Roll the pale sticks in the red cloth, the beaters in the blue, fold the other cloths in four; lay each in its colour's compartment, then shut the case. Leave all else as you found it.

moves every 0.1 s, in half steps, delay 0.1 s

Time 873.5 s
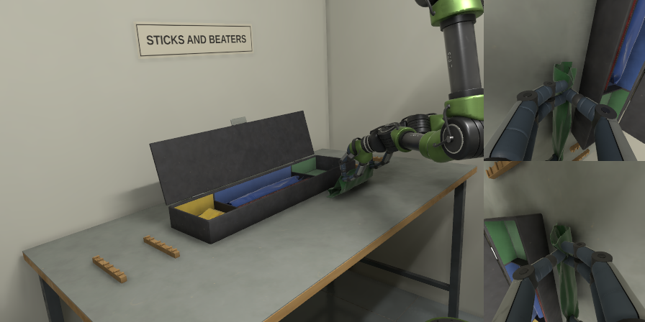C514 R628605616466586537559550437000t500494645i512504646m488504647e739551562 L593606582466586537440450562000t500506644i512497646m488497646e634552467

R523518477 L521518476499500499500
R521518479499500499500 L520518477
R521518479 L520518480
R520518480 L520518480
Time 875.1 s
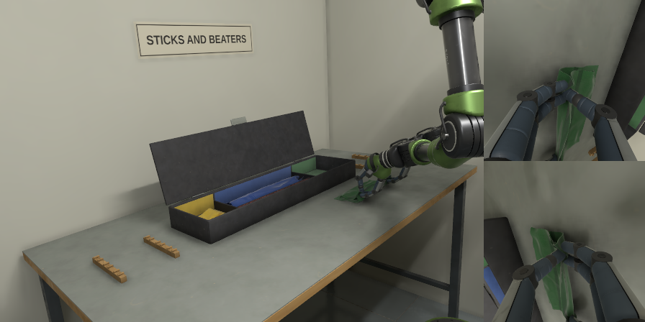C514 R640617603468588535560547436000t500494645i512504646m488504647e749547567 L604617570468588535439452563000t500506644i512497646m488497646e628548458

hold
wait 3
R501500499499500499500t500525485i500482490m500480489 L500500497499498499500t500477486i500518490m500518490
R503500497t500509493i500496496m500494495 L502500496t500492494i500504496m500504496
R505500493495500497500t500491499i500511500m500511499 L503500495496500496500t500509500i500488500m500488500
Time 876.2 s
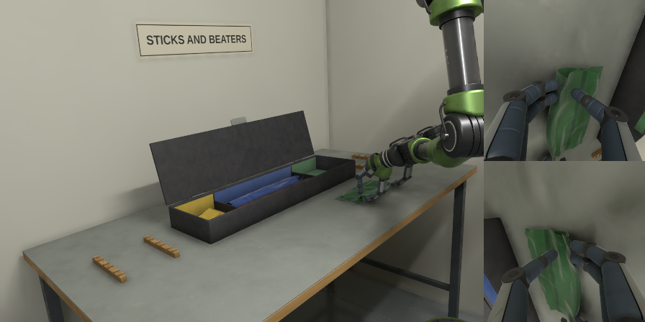C514 R641618602471591530562542434026t500478646i512521646m488521647e750547566 L606618568471591531436458565026t500522645i512479646m488479646e629548458

R506500492492500491500 L506500492491500492500
R506500492491500492500t500501500i500499500 L506502492491500492500t500499500i500501500
R507500493489500491500 L507502493491500490500
R509502492488500489500m500499500 L509502492489500488500
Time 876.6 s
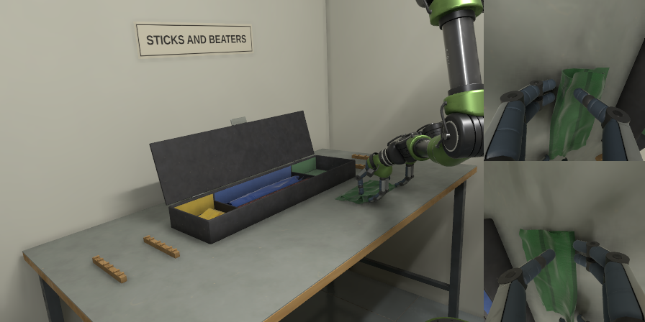C514 R642618600476594526564535432027t500478646i512521646m488522646e749547565 L607618567476594526435465567027t500522646i512479647m488479647e629548458

R509502492487500488500 L509500492487500488500
R508500491485500486500 L508500491485500486500
R508500491485500486500 L508500491485500486500
R508500491485500486500 L506500492485500486500
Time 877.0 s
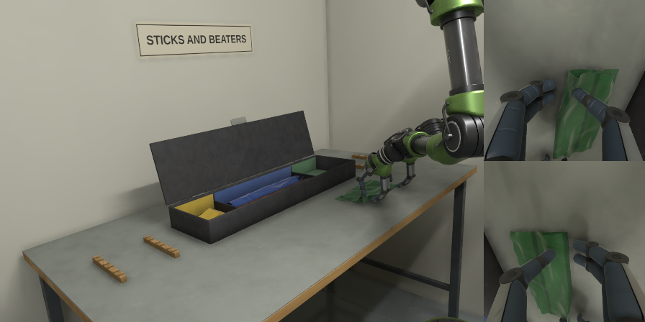C514 R644618599483597518566525429026t500478646i512521646m488521646e748548564 L608619565483597518432475569026t500522646i512479647m488479647e631549459

R509502492485500486500 L509500492485500486500
R509502492485500486500 L509502492485500486500
R508502491485500486500 L510502491485500486500
R509500489485500486500 L509502489485500486500
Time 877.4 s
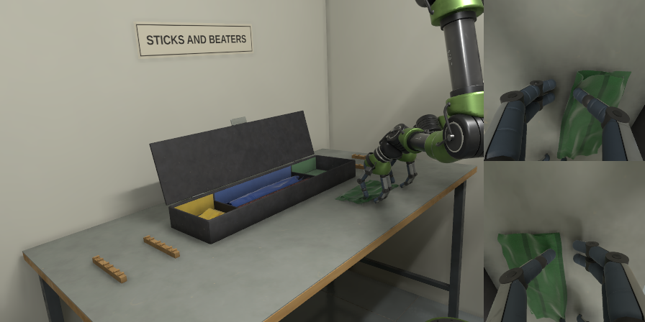C514 R646619597491599509568513428026t500478646i512521646m488521646e745549562 L610619564491599510431487571026t500522646i512479647m488479647e632550461

R509500489485500486500 L509500489485500486500
R511500488485500486500 L509500489485500486500
R509502489485500486500 L509500489485500486500
R508500491487500488500 L509500492487500488500
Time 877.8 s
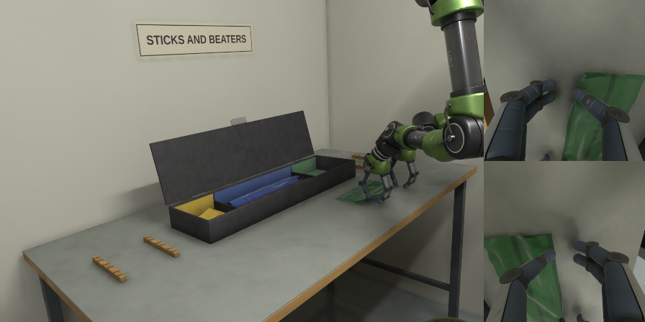C514 R647619595499600501568501427026t500478646i512521646m488521646e743550562 L612619562499600501430499572026t500522646i512479647m488479647e634551464

R505500493491500490500 L507500493489500491500
R504500496
hold
hold
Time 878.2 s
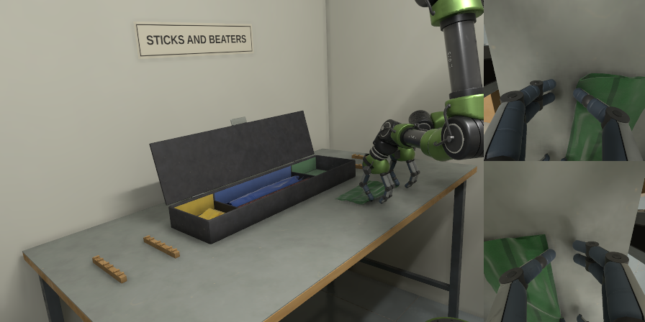C514 R648619594504600497568495427026t500478646i512521646m488521646e741550562 L612619561503600496430505571026t500522646i512479647m488479647e634551466

hold
R500492500t500492500i500508500m500509500 L501494499
R500486500t500490500i500510500m500510500 L500488500
R500476500501500501500m500509500 L499476501501500501500
R500470503 L496468501
R497462508503502503500 L490462504503500503500
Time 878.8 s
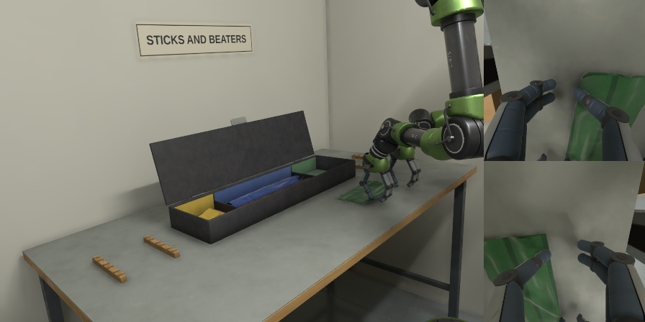C514 R648617594504600497568495427042t500470646i512529647m488529646e741550562 L612617561503600496430505571026t500522646i512479647m488479647e634551466

R493456517503504503500 L483456507
R488454526501506501500 L474454513501498501500
R484452533501508501500 L466452516501496501500
R481454539501508501500 L461454519501494501500
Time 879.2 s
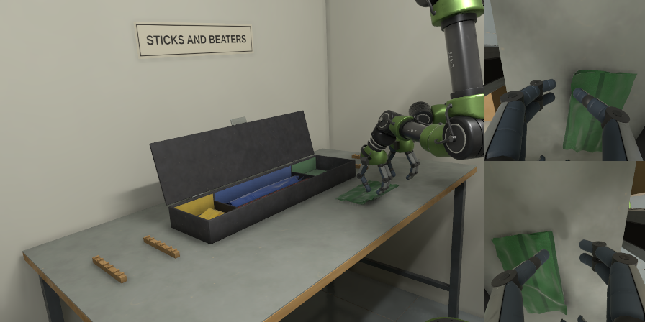C514 R647610597502600498567497426046t500468646i512531647m488531646e741550561 L610610562502600498430503571026t500522646i512479647m488479647e635551466

R479454540501510501500 L459454520501494501500
R480454541503510500500 L458454522503494503500
R480452541503510500500 L459454520
R481452539503508500500 L459454520503496503500
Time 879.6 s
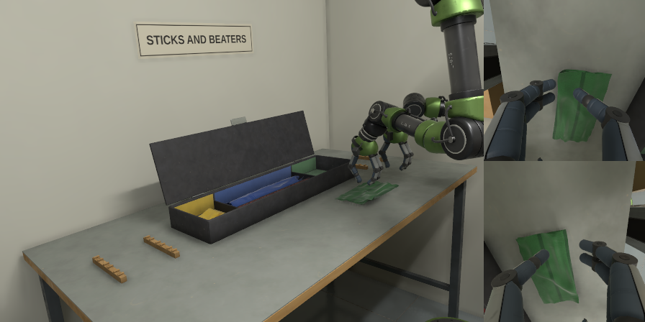C514 R643601604501600499562498422046t500468646i512531647m488531646e733552561 L602602566501600499427501569026t500522646i512479647m488479647e636553472

R481454539501508501500 L461454519501496501500
R484460533501508501500 L466460516501496501500
R488470526501506501500 L475468511
R493482514 L487480506501498501500
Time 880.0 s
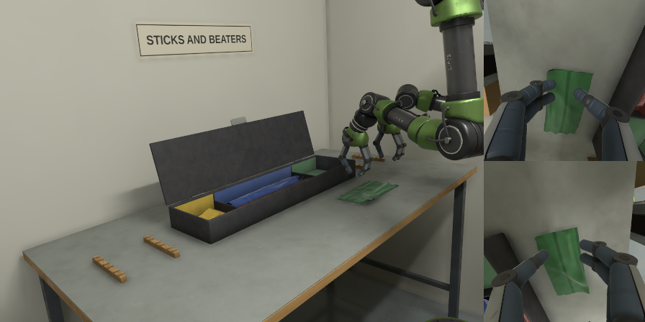C514 R640594611500600499558499419046t500468646i512531647m488531646e727554562 L595594569500600500426500567026t500522646i512479647m488479647e636554478

hold
L500498500
hold
hold
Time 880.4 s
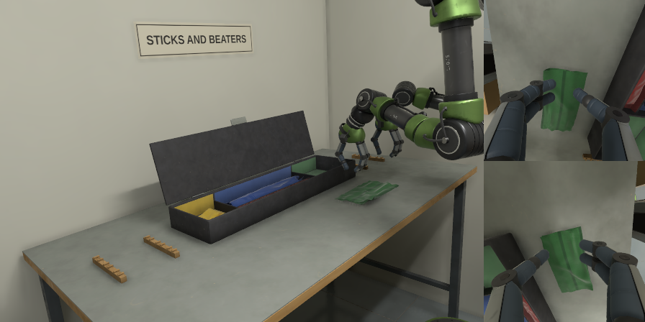C514 R639592612500600500558500418046t500468646i512531647m488531646e726554562 L594593570500600500425500567026t500522646i512479647m488479647e636554479

B500503500
B500512500
B500525500
L496500493 B499538500
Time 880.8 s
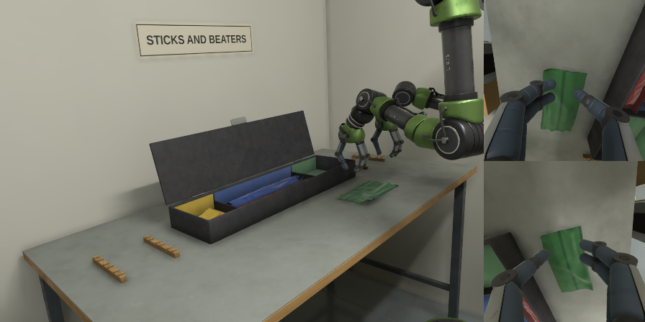C514 R639593612500600499558500418046t500468646i512531647m488531646e725554561 L593593570500600500425500567026t500522646i512479647m488479647e635554478

B499549499
B499557499
B499563499
B499565500
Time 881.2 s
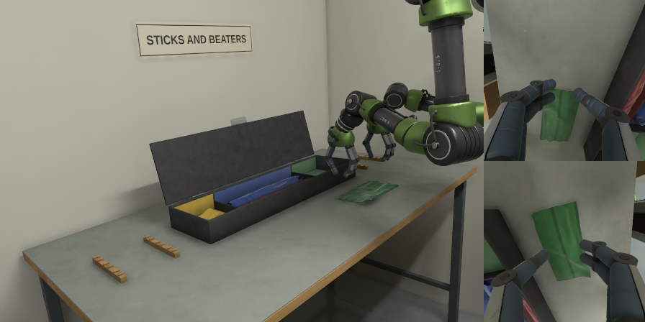C514 R625592598500600500558500418046t500468646i512531647m488531646e711554548 L579593556500600500425500567026t500522646i512479647m488479647e621554464

B499563500
B499558500
B499551499
B499542499
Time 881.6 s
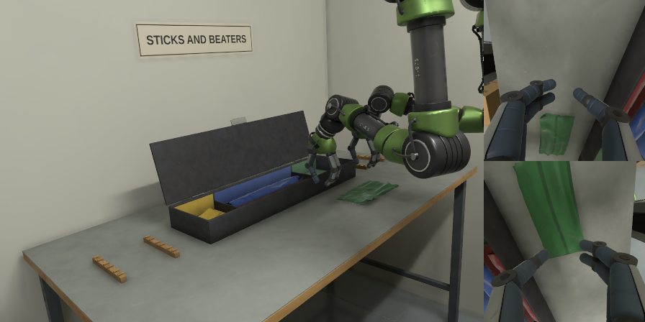C514 R606592580500600500558500418046t500468646i512531647m488531646e693554530 L560593538500600501426500567026t500522646i512479647m488479647e603554447

B499530500
B500517500
hold
hold
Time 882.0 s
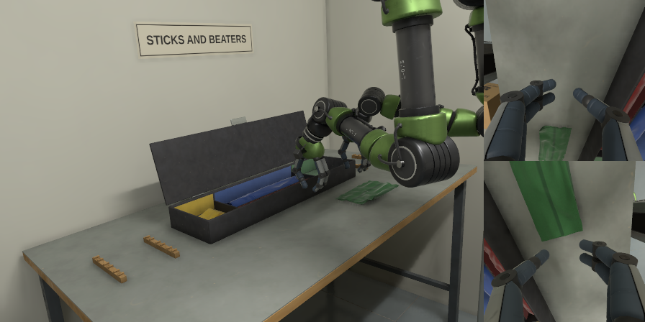C514 R596592570500600500558500418046t500468646i512531647m488531646e683554521 L551593528500600501426500567026t500522646i512479647m488479647e593554437

hold
hold
hold
hold
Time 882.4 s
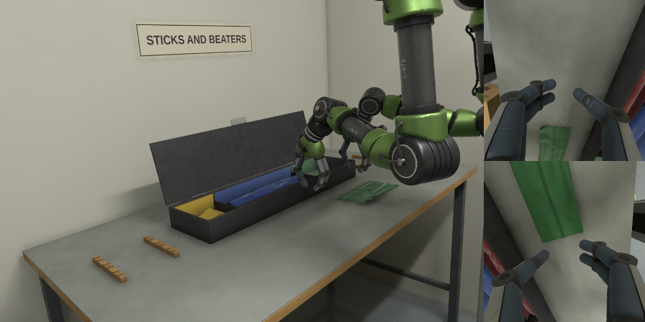C514 R597593571500600500558500418046t500468646i512531647m488531646e683554521 L551593530500600500426500567026t500522646i512479647m488479647e593554437

hold
hold
hold
R505502503500508500500 L501496499
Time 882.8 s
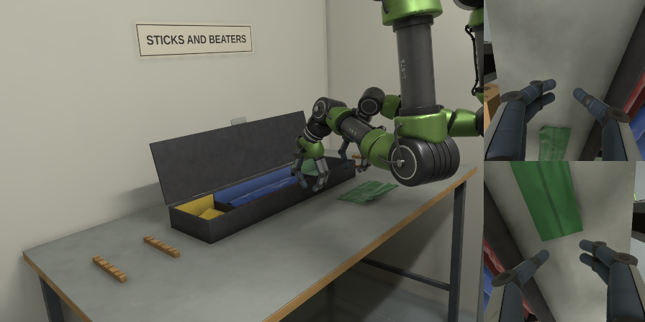C514 R596592571500600500558500418046t500468646i512531647m488531646e683554521 L551593529500600501426500567026t500522646i512479647m488479647e593554437

R509504508500516500500 L499494496500498500500
R513506512500526500500 L496492493
R517508517500534500500 L496490490500496500500
R519510521500540500500 L495488488
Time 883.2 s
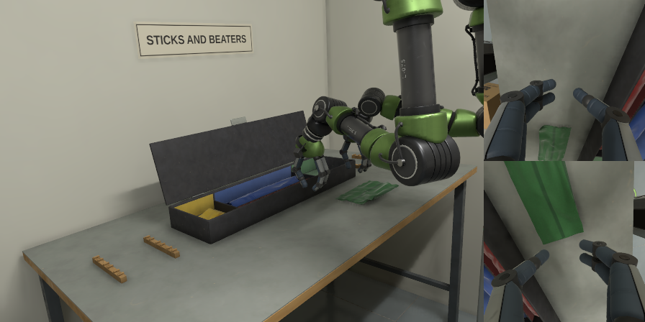C514 R598593573500600499549500413046t500468646i512531647m488531646e683554521 L551592528500600500425500566026t500522646i512479647m488479647e593554437

R520512522500542500500 L495486488500496500500
R521510524501544499500 L494486490500496500500
R523510523501544499500 L495488491500496500500
R521510521501544499500 L495488491500496500500
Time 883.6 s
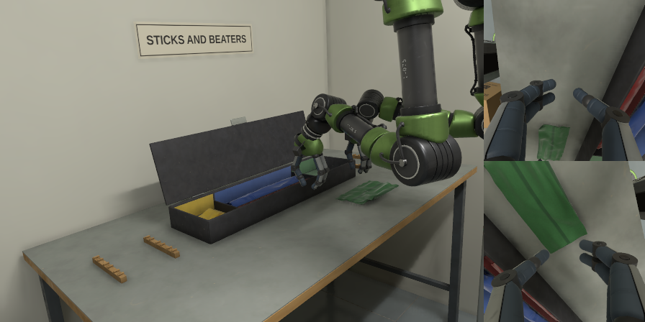C514 R601595577500600499526499403046t500468646i512531647m488531646e681554521 L550590527500600500424500564026t500522646i512479647m488479647e593554437

R521512521500542500500 L495488488500496500500
R521512521500542500500 L495486488
R521512521500542500500 L495486488500496500500
R520510522501542499500 L496486490
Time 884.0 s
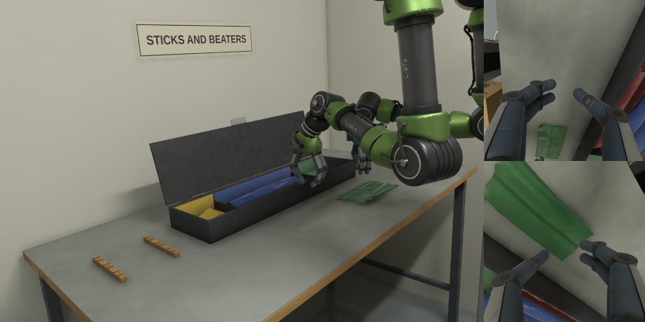C514 R604597580500600499504499400046t500468646i512531647m488531646e680555521 L549588525500600501422500563026t500522646i512479647m488479647e594554437

R520510522501542499500 L495488491499496501500
R520510522501542499500 L494488490499496501500
R521512521500544500500 L494488490
R521512521500544500500 L495486488500496500500
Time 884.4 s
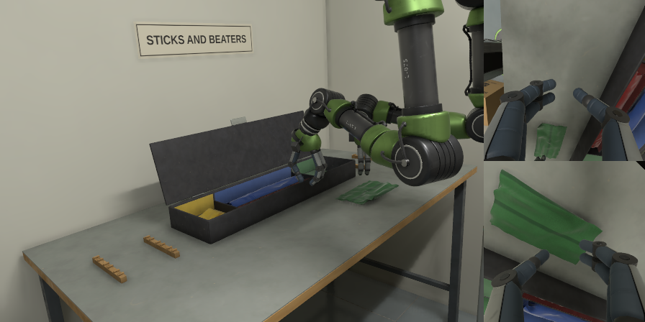C514 R608599584500600500478500402046t500468646i512531647m488531646e677555523 L548586524500600500421500561026t500522646i512479647m488479647e594554437

R523512523500542500500 L496486490500496500500
R523510523501542499500 L496486490500496500500
R521510521501542499500 L495488491500496500500
R520510522500542500500 L494488490500496500500
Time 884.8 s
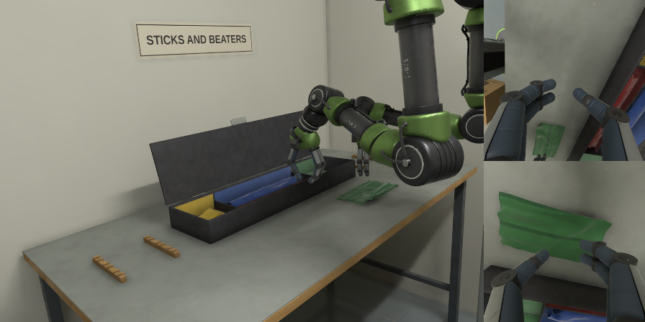C514 R612602589500600500451500413046t500468646i512531647m488531646e673555524 L546584522500600500419500559026t500522646i512479647m488479647e594554437

R519510521500542500500 L495488488500496500500
R519510518500536500500 L496488490
R515506514501528499500 L499490493500498500500
L499494496
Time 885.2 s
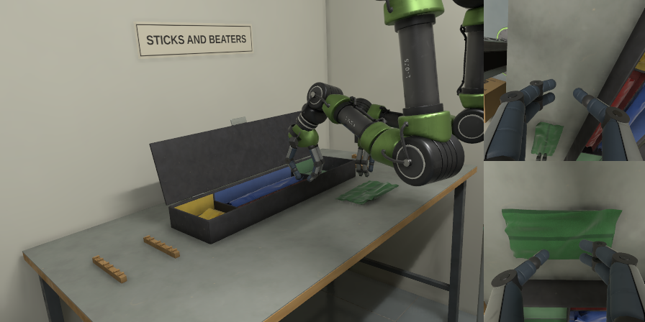C514 R614603592499600500434499425046t500468646i512531647m488531646e671555526 L545582521500600500418500558026t500522646i512479647m488479647e595554437

hold
R501500499500502500500
hold
hold
hold
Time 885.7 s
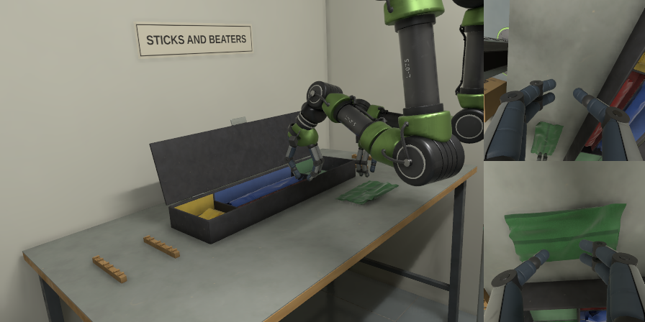C514 R615604593500600500429500430046t500468646i512531647m488531646e670555527 L545582520500600500418500557026t500522646i512479647m488479647e595554437

hold
hold
L503498497
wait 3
R501506499
R501514499
R499526499
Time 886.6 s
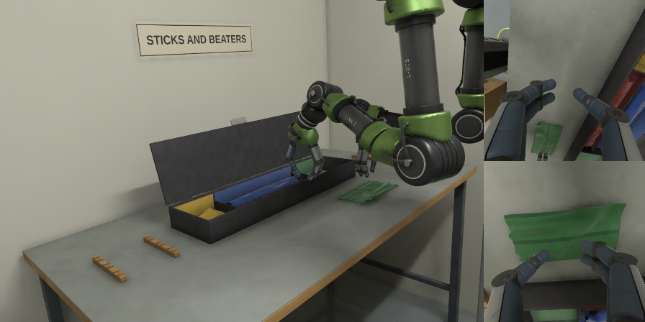C514 R615604593500600500429500430046t500468646i512531647m488531646e670555527 L545581520500600500418500557026t500522646i512479647m488479647e595554437

R499536496
R497540497
R499540496
R500536497
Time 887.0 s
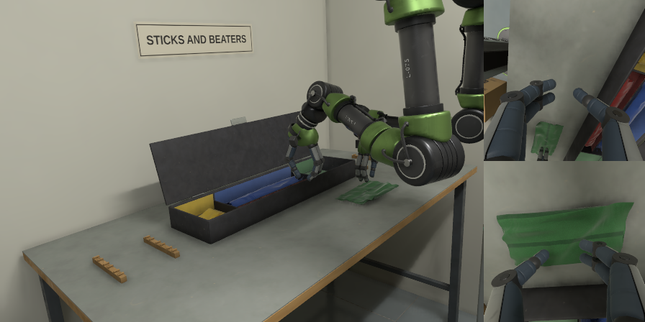C514 R615610593500600500429500430046t500468646i512531647m488531646e670555527 L545581520500600500418500557026t500522646i512479647m488479647e595554437

R500532497
R500530497
R499526499
R499522499
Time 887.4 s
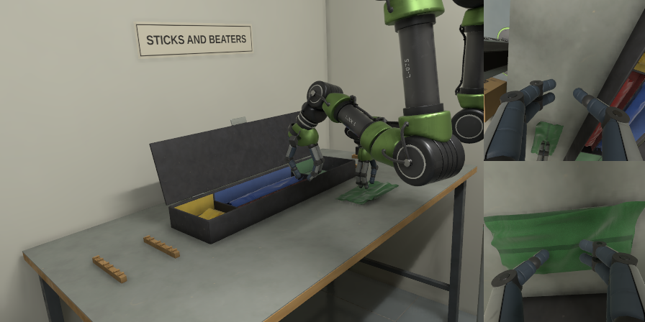C514 R615616593500600500429500430046t500468646i512531647m488531646e670555527 L545581520500600500418500557026t500522646i512479647m488479647e595554437

R500520500
R501518499
R501516499
R501512499
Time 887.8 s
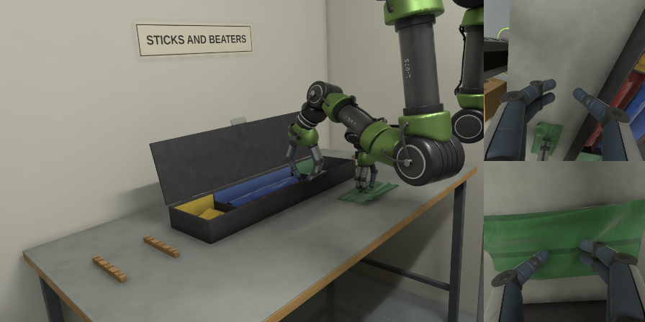C514 R614620593500600500429500430046t500468646i512531647m488531646e669555527 L545581520500600500418500557026t500522646i512479647m488479647e595554437

R501510499
hold
hold
hold
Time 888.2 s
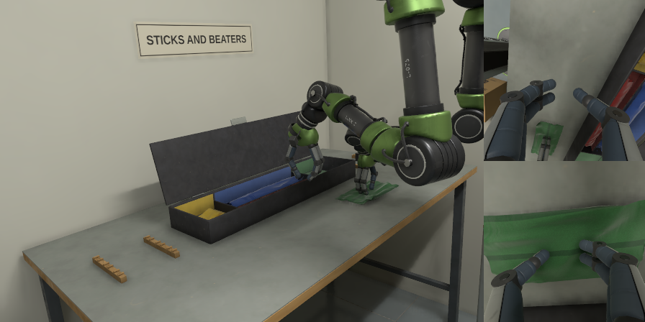C514 R614621593500600500429500430046t500468646i512531646m488531646e669555527 L545581520500600500418500557026t500522646i512479647m488479647e595554437

Rt500505500i500496500m500495500
hold
Rt500505500i500495500
Rt500505500i500496500m500496500
Rt500505500i500496500m500496500
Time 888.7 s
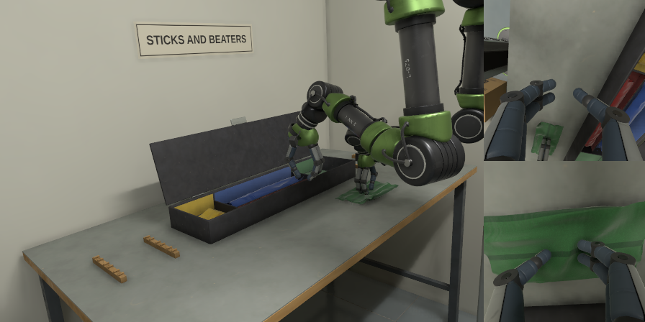C514 R614621593500600500429500430038t500472646i512527646m488527646e669555527 L545581520500600500418500557026t500522646i512479647m488479647e595554437

Rt500505500i500496500m500496500
Rt500505500i500496500m500496500
Rt500505500i500496500m500496500
Rt500505500i500496500m500496500
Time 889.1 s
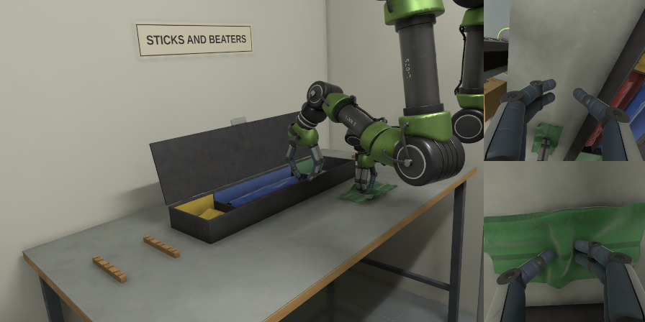C514 R614621593500600500429500430030t500476645i512524646m488523646e669555527 L545581520500600500418500557026t500522646i512479647m488479647e595554437

Rt500505500i500496500m500496500
Rt500505500i500496500m500496500
Rt500505500i500496500m500496500
Rt500505500i500496500m500496500
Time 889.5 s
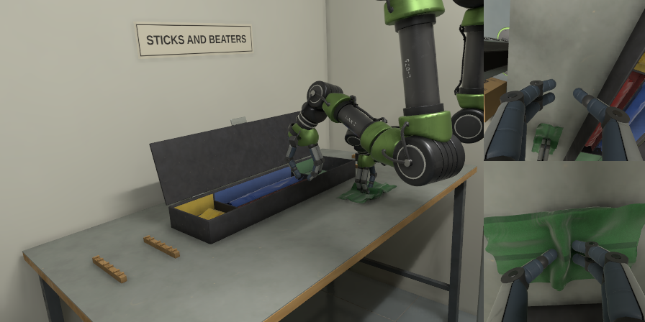C514 R614621593500600500429500430021t500481645i512519646m488519646e669555527 L545581520500600500418500557026t500522646i512479647m488479647e595554437

Rt500504500i500496500m500496500
Rt500504500i500496500m500496500
Rt500504500i500496500m500496500
Rt500504500i500496500m500496500
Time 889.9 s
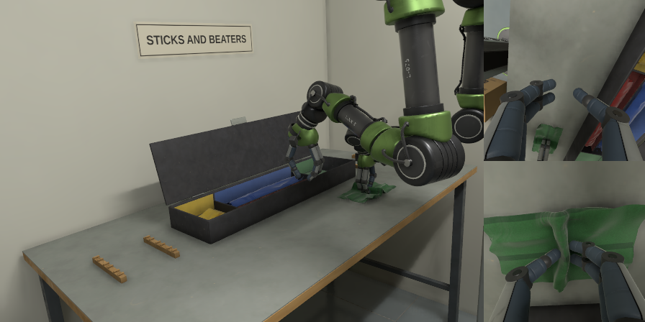C514 R614621593500600500429500430011t500487645i512515646m488514646e669555527 L545581520500600500418500557026t500522646i512479647m488479647e595554437

Rt500499500i500495500m500496500
Rt500499500m500495500
Ri500494500m500495500
R501506499i500494500m500494500
Ri500494500m500494500
Ri500498499m500493499
Ri500497499m500497499
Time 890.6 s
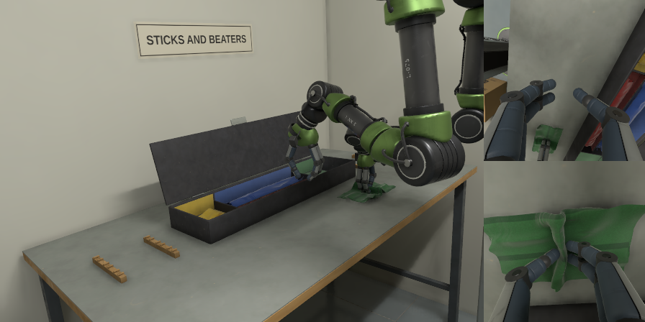C514 R614621593500600500429500430009t500484646i512510647m488510648e669555527 L545581520500600500418500557026t500522646i512479647m488479647e595554437

Rt500513495i500489495m500489495
R504506499t500523489i500482492m500482491
Rt500529483i500478488m500476487
Rt500524486i500481490
Rm500480489
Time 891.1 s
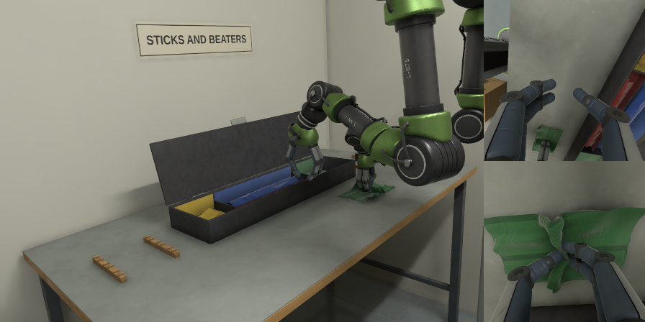C514 R614622593500600500429500430000t500491643i512505645m488505645e669556527 L545581520500600500418500557026t500522646i512479647m488479647e595554437

Rm500481490
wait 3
R501498499
R501494499
R501486499
R501480499
